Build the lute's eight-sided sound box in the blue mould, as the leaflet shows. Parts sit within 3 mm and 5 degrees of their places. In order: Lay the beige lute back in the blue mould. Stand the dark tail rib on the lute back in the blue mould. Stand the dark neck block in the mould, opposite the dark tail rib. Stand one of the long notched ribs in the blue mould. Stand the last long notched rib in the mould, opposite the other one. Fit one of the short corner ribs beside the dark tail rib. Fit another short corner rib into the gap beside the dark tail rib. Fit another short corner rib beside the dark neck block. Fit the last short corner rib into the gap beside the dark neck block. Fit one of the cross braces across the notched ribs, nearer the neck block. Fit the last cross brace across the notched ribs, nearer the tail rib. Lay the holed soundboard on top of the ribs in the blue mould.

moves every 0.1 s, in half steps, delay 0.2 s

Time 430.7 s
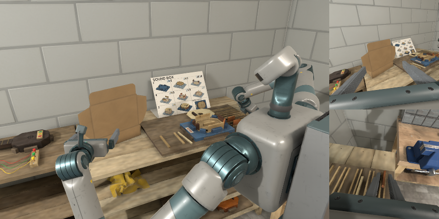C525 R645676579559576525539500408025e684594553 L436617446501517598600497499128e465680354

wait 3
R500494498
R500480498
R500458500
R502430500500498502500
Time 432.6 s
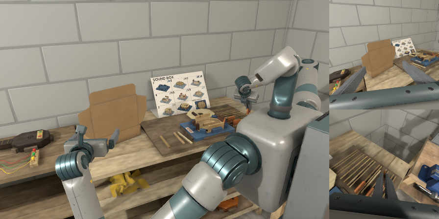C525 R629656582537577552582499442006e687587550 L435617446501517598600497499128e465680354

R454500507500452500500
R452500507500452502500e525532493
R452498507500454502500
R454498505500454502500
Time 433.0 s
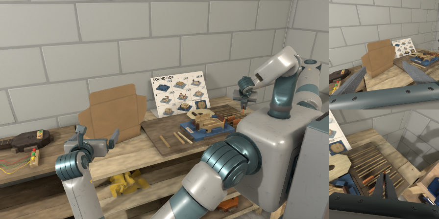C525 R621656583521577561595499468006e689588549 L435617446501517598600497499128e465680354

R454498505500452500500e526532489
R454498505500452500500
R454498507500452500500
R452498507502454502500
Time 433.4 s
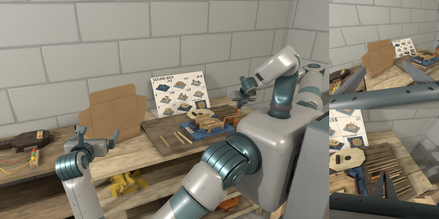C525 R612656585503577564600499497006e694593547 L435617446501517598600497499128e465680354

R452498507502454502500
R452498505500452502500
R454498505500452502500
R454498505500452502500
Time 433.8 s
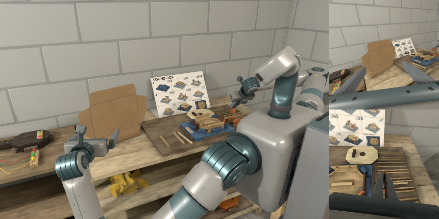C525 R603656586484576563597499525006e698597545 L436617446501517598600497499128e465680354

R454498505500452502500
R452498505500452500500
R454498505500454500500
R454498505500454502500e498498500
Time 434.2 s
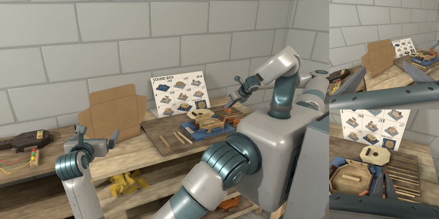C525 R595656587467577555585500552006e702600543 L436617446501517598600497499128e465680354

R454498505500452502500e498492500
R454498505500452502500
R454496505500452500500
R456496502500456500500
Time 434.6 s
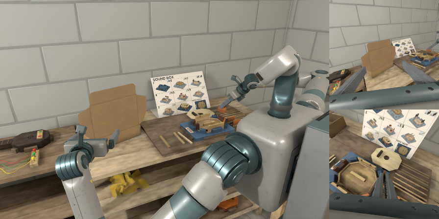C525 R587656588452577543567500574006e702600543 L436617446501517598600497499128e465680354

R460498502500460500500
R468500502500466502500
R476502503500474502500
hold
